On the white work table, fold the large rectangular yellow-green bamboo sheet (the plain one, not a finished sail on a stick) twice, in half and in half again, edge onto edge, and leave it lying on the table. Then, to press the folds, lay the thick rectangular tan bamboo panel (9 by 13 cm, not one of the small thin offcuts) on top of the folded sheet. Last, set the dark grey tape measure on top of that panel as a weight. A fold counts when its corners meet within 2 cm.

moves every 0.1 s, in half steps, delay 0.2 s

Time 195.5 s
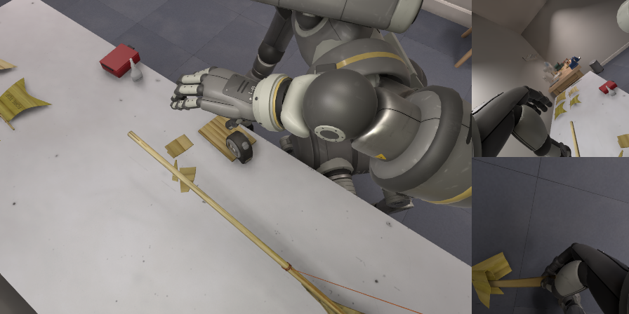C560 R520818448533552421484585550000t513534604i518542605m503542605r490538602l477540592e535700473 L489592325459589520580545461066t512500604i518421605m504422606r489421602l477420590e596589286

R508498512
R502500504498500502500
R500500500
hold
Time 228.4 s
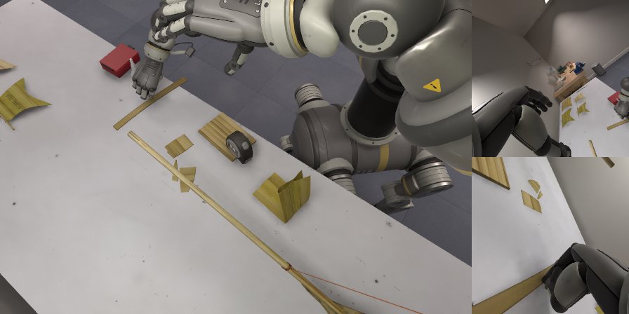C560 R439674398472596504473496404000t518537567i515538604m505537563r492534556l481533551e505646476 L490563325460589520580545461066t512500604i518421605m504422606r489421602l477420590e588570276

R454502478i499503501
R456500476
R456498476
R456498476i500501500
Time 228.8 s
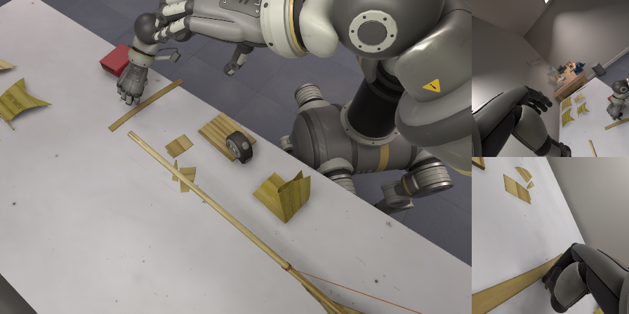C560 R429674393472596504474496404000t518537567i514540604m505537563r492534556l481533551e500643467 L489563325460589520580545461066t512500604i518421605m504422606r489421602l477420590e588570276

R456498478i500499500
R456498478
R456500478
R456500476
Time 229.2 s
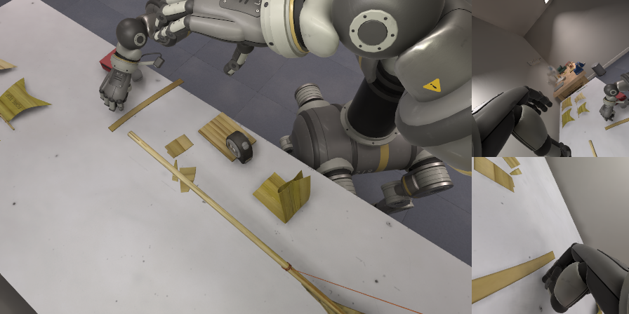C560 R419674388472596504474496404000t518537567i515540604m505537563r492534556l481533551e495638457 L489563325460589520580545461066t512500604i518421605m504422606r489421602l477420590e588570276

R460500480
R468498484
R480494490
R492482496
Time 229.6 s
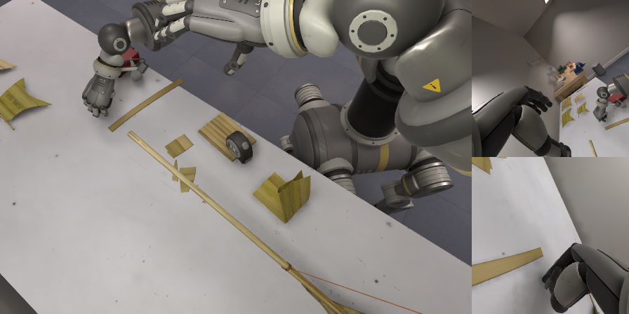C560 R410674384472596504474496404000t518537567i514540605m505537563r492534556l481533551e491631447 L489563325460589520580545461066t512500604i518421605m504422606r489421602l477420590e588570276

R502470500
R510460504
R530458508
R554458513
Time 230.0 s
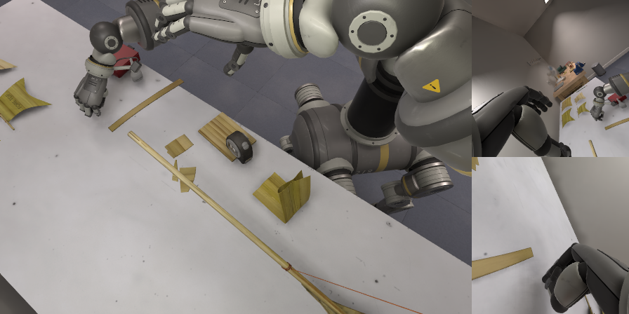C560 R409669383472596504474496404000t518537567i514540605m505537563r492534556l481533551e490629448 L489563325460589520580545461066t512500604i518421605m504422606r489421602l477420590e588570276

R574460519
R584458521
R584460519
R576462517e517510552
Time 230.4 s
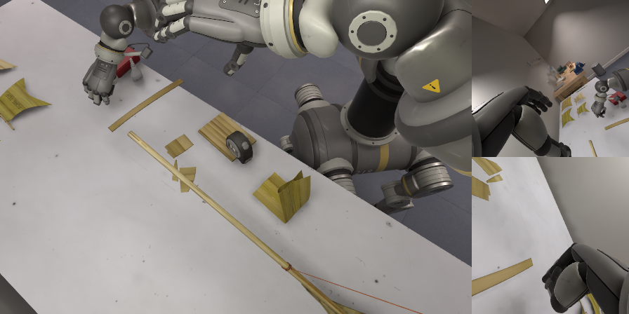C560 R424659387472596504473496404000t518537567i514540605m505537563r492534556l481533551e494636461 L489563325460589520580545461066t512500604i518421605m504422606r489421602l477420590e588570276

R560470515
R540480510
R522490504
R508496502
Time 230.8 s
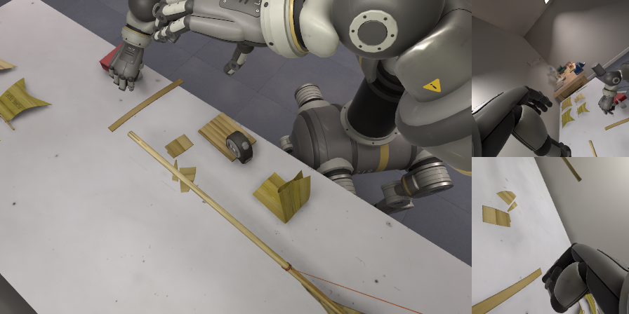C560 R438652390472596504473496404000t518537567i514540605m505537563r492534556l481533551e497637470 L490563325460589520580545461066t512500604i518421605m504422606r489421602l477420590e588570276

hold
hold
hold
hold
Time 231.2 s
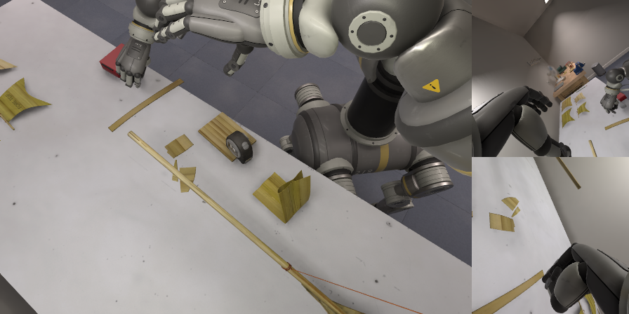C560 R439652390472596504473496404000t518537567i514540605m505537563r492534556l481533551e497638471 L489563325460589520580545461066t512500604i518421605m504422606r489421602l477420590e588570276

hold
R498500498
hold
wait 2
R502512506
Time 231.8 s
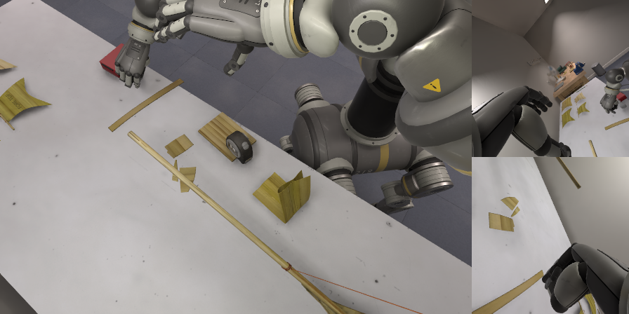C560 R438652390472596504473496404000t518537567i514540605m505537563r492534556l481533551e497637470 L489563325460589520580545461066t512500604i518421605m504422606r489421602l477420590e588570276

R502526512
R504550524
R506566532
R506564530
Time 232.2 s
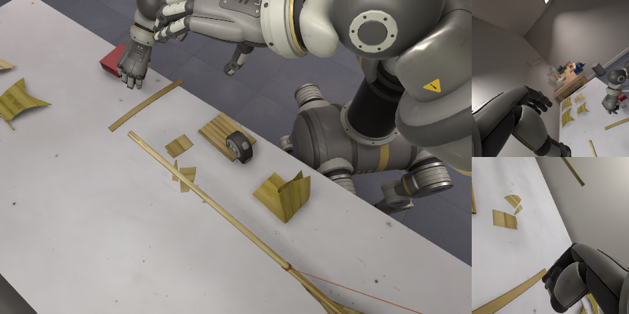C560 R439657393472596504473496404000t518537567i514540605m505537563r492534556l481533551e499640473 L489563325460589520580545461066t512500604i518421605m504422606r489421602l477420590e588570276

R502552522
R502542512
R502536506
R500528502
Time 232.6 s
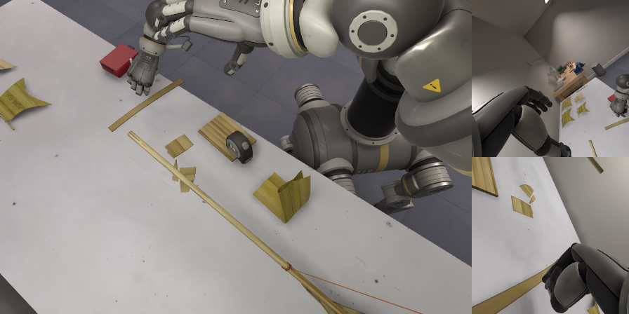C560 R440670398472596504474496404000t518537567i514540605m505537563r492534556l481533551e505645477 L490563325460589520580545461066t512500604i518421605m504422606r489421602l477420590e588570276

R500524500
R500514498
hold
hold
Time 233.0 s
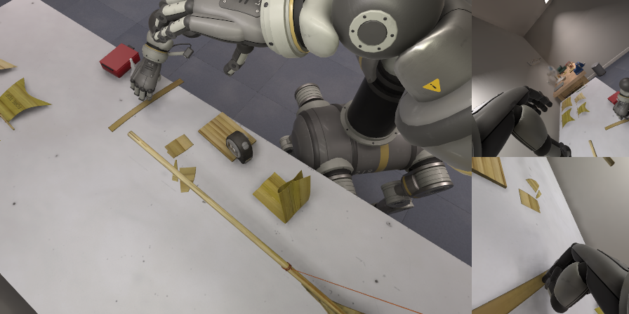C560 R440674398472596504473496404000t518537567i515539604m505537563r492534556l481533551e506646477 L490563325459589520580545461066t512500604i518421605m504422606r489421602l477420590e588570276

R494508496
R484508492i500502501
R472508488
R464508482
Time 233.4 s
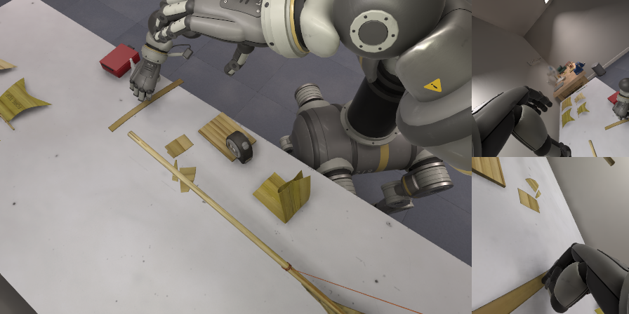C560 R438674397472596504473496404000t518537567i515537603m505537563r492534556l481533551e505646476 L490563325460589520580545461066t512500604i518421605m504422606r489421602l477420590e588570276

R460508480i499505502
R458508478
R458508478i499506502
R458508478i499507502
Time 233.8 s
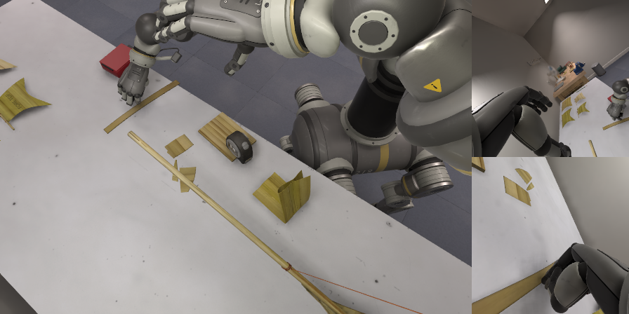C560 R430674393472596503473496404000t518537567i515537603m505537563r492534556l481533551e501643469 L490563325460589520580545461066t512500604i518421605m504422606r489421602l477420590e588570276

R458508480
R458504480i499504501
R458504478i499504502
R458504478i499506502
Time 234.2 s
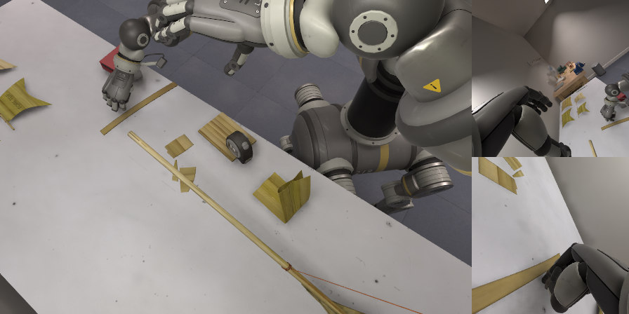C560 R421674388472596504474496404000t518537567i515538603m505537563r492534556l481533551e496639460 L490563325460589520580545461066t512500604i518421605m504422606r489421602l477420590e588570276

R458504478i499506502
R458504480i499504502
R464504482i499506502
R474502486i499505502
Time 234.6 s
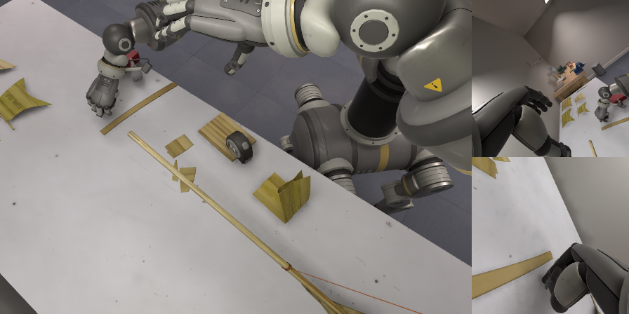C560 R411674383472596504474496404000t518537567i515539604m505537563r492534556l481533551e492633449 L490563325459589520580545461066t512500604i518421605m504422606r489421602l477420590e588570276

R486490494
R498478498i499505501
R506460502i500499500
R516452504i500497499
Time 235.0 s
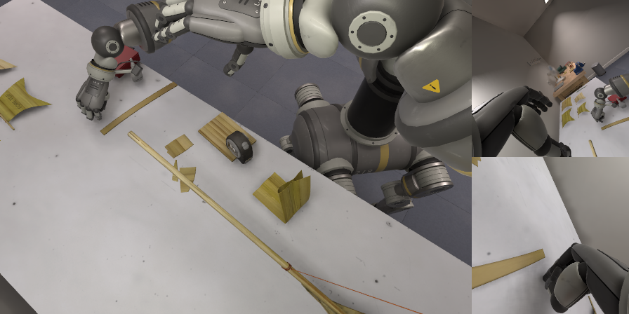C560 R409671382472596504473496404000t518537567i514543605m505537563r492534556l481533551e490629446 L489563325460589520580545461066t512500604i518421605m504422606r489421602l477420590e588570276

R540454510
R566460511i500499500
R584460517e519528572
R590456517
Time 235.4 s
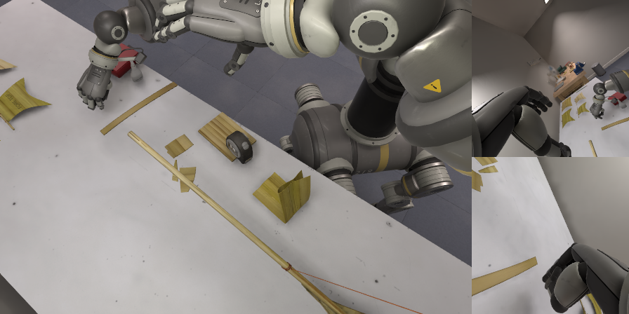C560 R420661384472596504473496404000t518537567i514541605m505537563r492534556l481533551e492633455 L489563325460589520580545461066t512500604i518421605m504422606r489421602l477420590e588570276

R588460515
R578466513
R556474509
R532484506
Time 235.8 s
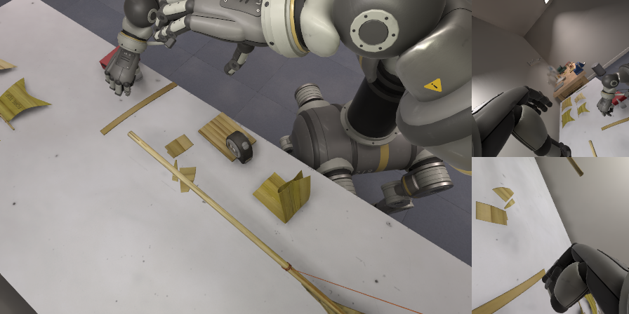C560 R438653388472596504473496404000t518537567i514540605m505537563r492534556l481533551e496637468 L489563325460589520580545461066t512500604i518421605m504422606r489421602l477420590e588570276

R514494504
hold
R500500500
hold
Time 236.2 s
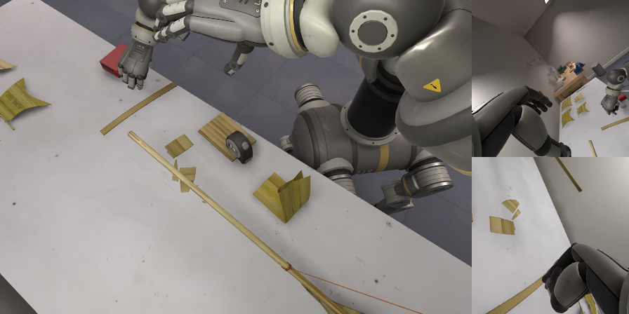C560 R441651388472596504473496404000t518537567i514540605m505537563r492534556l481533551e497638470 L489563325460589520580545461066t512500604i518421605m504422606r489421602l477420590e588570276

hold
R498506502496504502500
R498512504492512504500
R496520508490522506500
R492528512486528506500
R492530514484530508500
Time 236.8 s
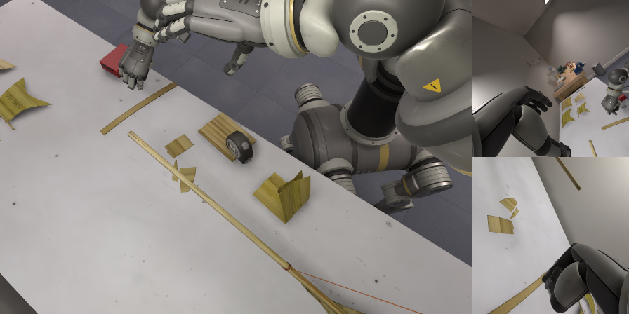C560 R440653389470595502468492406000t518537567i514540605m505537563r492534556l481533551e500641472 L489563325460589520580545461066t512500604i518421605m504422606r489421602l477420590e588570276

R492530514484530508500
R494528510484530508500
R494528510484532508500
R494530512484532508500
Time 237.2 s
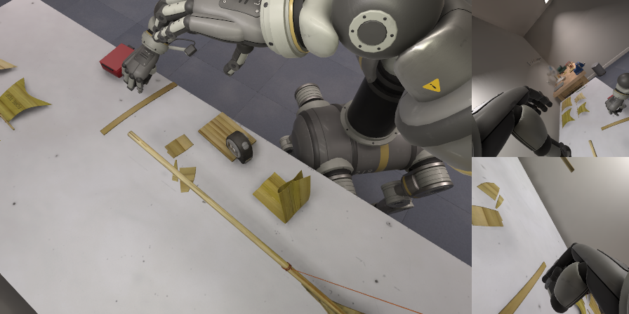C560 R438659392465594498448479417000t518537567i514540605m505537563r492534556l481533551e507649473 L489563325460589520580545461066t512500604i518421605m504422606r489421602l477420590e588570276

R492530512484530508500
R494532510486526508500
R496532508490522506500
R496532506494514504500
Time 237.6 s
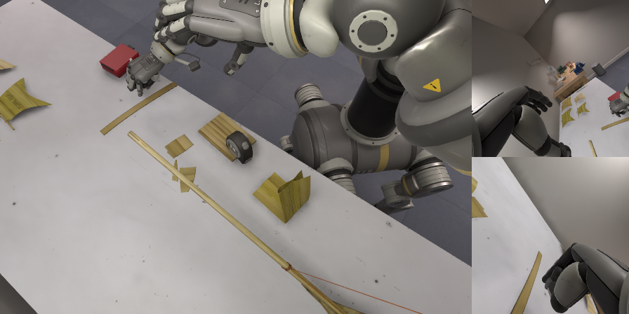C560 R436666394458591496431465436000t518537567i514540605m505537563r492534556l481533551e517657471 L489563325460589520580545461066t512500604i518421605m504422606r489421602l477420590e588570276

R498530502
R500528500
R500522500
R500512500
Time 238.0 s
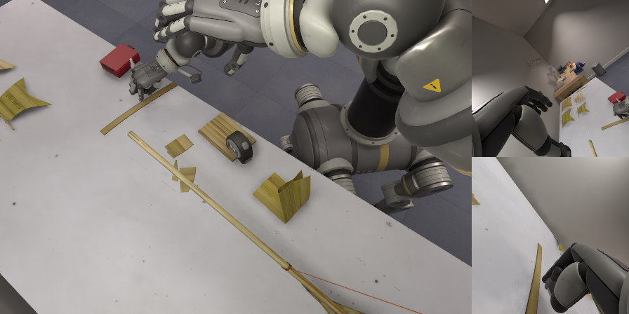C560 R436672395456590496428462442000t518537567i514540605m505537563r492534556l481533551e521661469 L489563325460589520580545461066t512500604i518421605m504422606r489421602l477420590e588570276

hold
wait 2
R500504498
R492506496
R484506492
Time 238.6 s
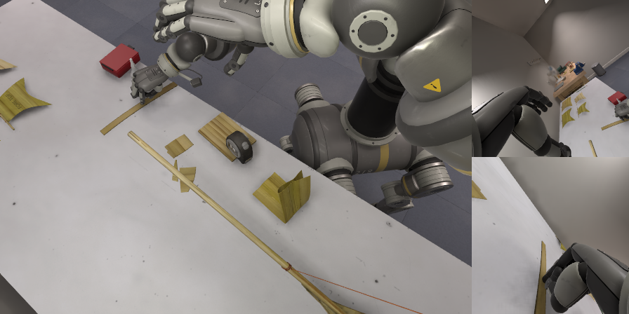C560 R436674395456590496428462442000t518537567i514540605m505537563r492534556l481533551e522661469 L490563325460589520580545461066t512500604i518421605m504422606r489421602l477420590e588570276

R478508490
R476508488
R476508490
R476510490
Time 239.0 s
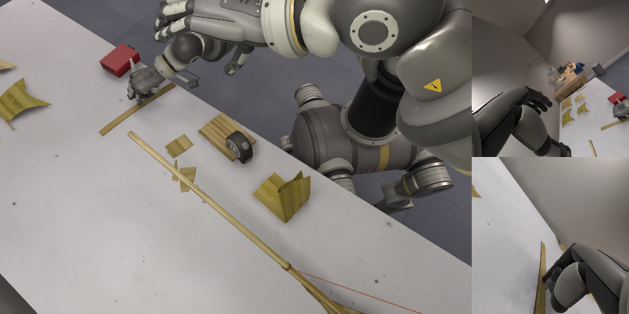C560 R433674393456590496428462442000t518537567i514540605m505537563r492534556l481533551e519660466 L490563325460589520580545461066t512500604i518421605m504422606r489421602l477420590e588570276

R478510490
R480508492
R488508496
hold
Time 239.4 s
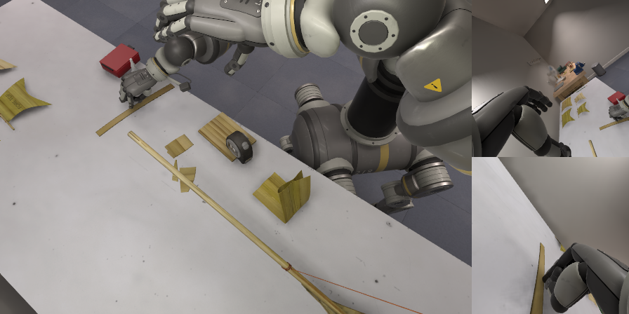C560 R428674391456590495428462442000t518537567i514541605m505537563r492534556l481533551e516658463 L490563325460589520580545461066t512500604i518421605m504422606r489421602l477420590e588570276

hold
R500494500500500500500
R500486502500500498500
R506472508502496494500
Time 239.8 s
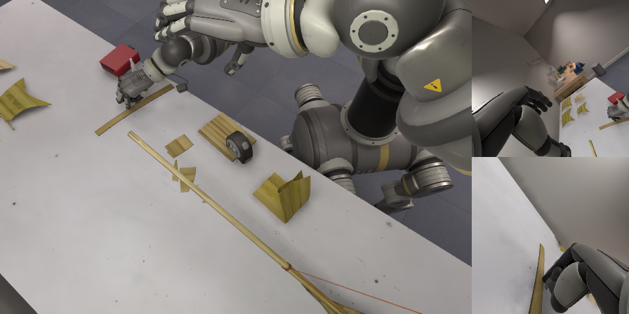C560 R427674391456590496428462442000t518537567i514540605m505537563r492534556l481533551e515658463 L489563325460589520580545461066t512500604i518421605m504422606r489421602l477420590e588570276

R518466518504492488500
R530474528508488482500
R536486534510484476500
R538492538510480472500
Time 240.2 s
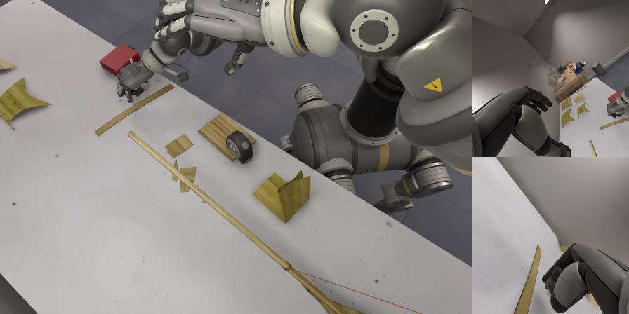C560 R431668394464593496429470437000t518537567i514540605m505537563r492534556l481533551e513655468 L490563325459589520580545461066t512500604i518421605m504422606r489421602l477420590e588570276

R540490540510480472500
R540490538510482472500
R538492536508482474500
R528494528506486480500
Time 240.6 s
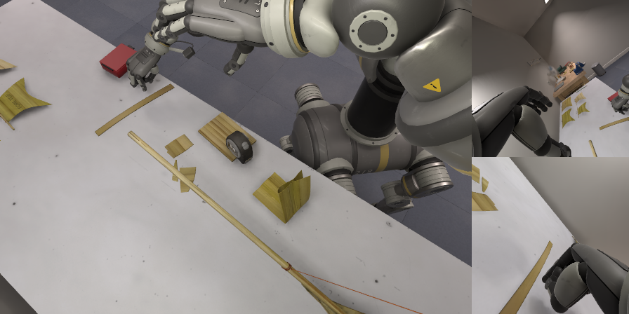C560 R441667403484599500434489425000t518537567i514540605m505537563r492534556l481533551e510650478 L490563325459589520580545461066t512500604i518421605m504422606r489421602l477420590e588570276

R520496520506490486500
R510498510
hold
R500500500500500498500
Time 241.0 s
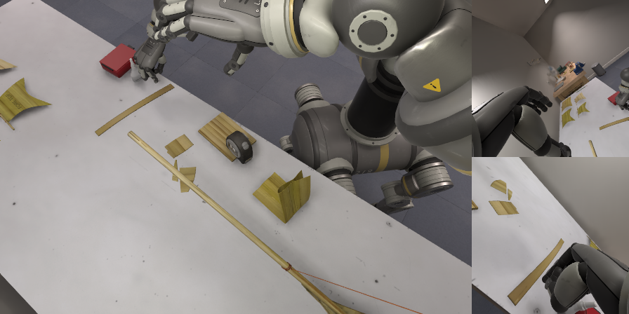C560 R446665408495600503440499420000t518537567i514540605m505537563r492534556l481533551e509647481 L490563325460589520580545461066t512500604i518421605m504422606r489421602l477420590e588570276

hold
hold
hold
Rt506506503i499511503m500500505r500500501
Rt517517507i499540502m499509526r499500515l500499505
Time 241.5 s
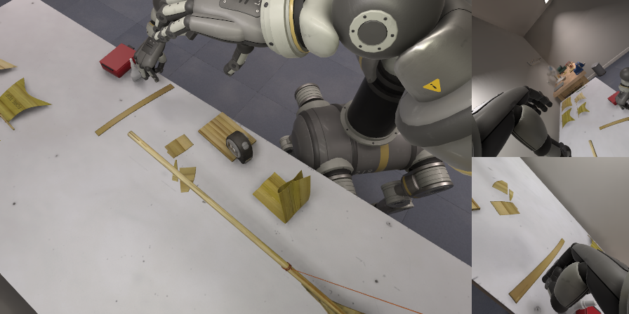C560 R446665408496600503440500420000t518537567i514540605m505537563r492534556l481533551e509647481 L490563325460589520580545461066t512500604i518421605m504422606r489421602l477420590e588570276

Rt525529505i503565489m498545542r497519539l497506524
Rt525536498i508565478m499582525r495562540l489536536
Rt515536487i508546474m500583497r494585512l482564520
Rt505524487i506522482r496569489l486563498
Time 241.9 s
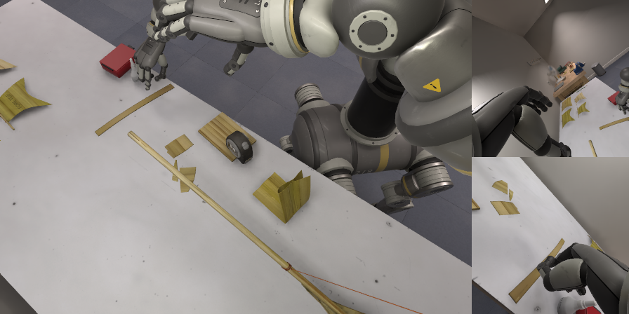C560 R446665408495600503440500420019t547569574i518606595m503595606r488568601l474549584e509647481 L489563325460589520580545461066t512500604i518421605m504422606r489421602l477420590e588570276

Rt497513490l494537486
Rt496503498m500505494l501511493
R500502498500502500500t497501501i501503497r500504496l502505495
R502506494500508500500
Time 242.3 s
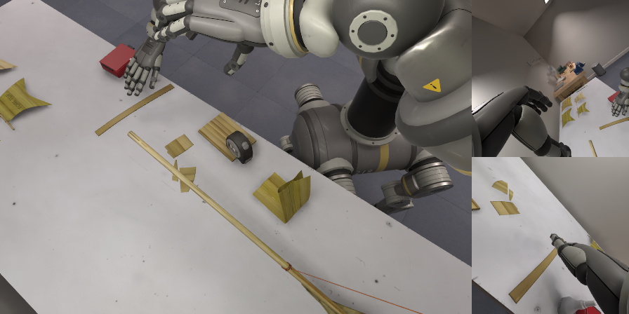C560 R446665408495600503440500420023t547587562i522617585m504628586r485620584l465600575e509647481 L489563325460589520580545461066t512500604i518421605m504422606r489421602l477420590e588570276

R502510488500514500500l501501499
R504516478498522500500t500500499i500502498l501499500
R504522472498530500500i500502497l500502497
R506526468500534498500
